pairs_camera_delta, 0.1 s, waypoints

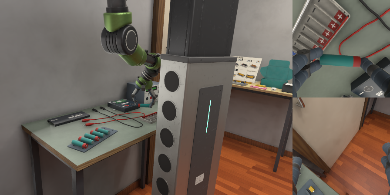R 307 -174 1392, 0 42 91, 100 6 -2, 126, tips 0 -75 146, 12 74 147, -12 74 147. L -13 34 1134, -1 93 36, -99 -5 11, 59, tips 0 38 145, 12 -38 146, -12 -39 146. Base. Camera 404, 5 -96 -27

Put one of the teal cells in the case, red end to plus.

R: position x=+0 y=+0 z=+0 index index_x=+0 index_y=+0 index_z=+0 middle middle_x=+0 middle_y=+0 middle_z=+0 | L: position x=+32 y=-15 z=+43 rotation rx=-5.8 ry=+32.0 rz=+12.9 grip=-14 thumb thumb_x=+0 thumb_y=-9 thumb_z=-1 index index_x=+0 index_y=+7 index_z=-1 middle middle_x=+0 middle_y=+8 middle_z=-1 | base forward=+1 left=+1 turn_left=+0.0
